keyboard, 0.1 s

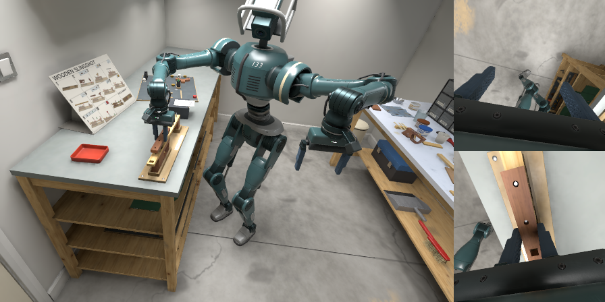R -216 569 843, 0 100 -1, -100 0 9, 27. L 313 422 542, 1 100 0, -100 1 4, 110. Base. Camera 690, 6 58 81, 99 -10 0

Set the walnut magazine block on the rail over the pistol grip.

R> f2 x11
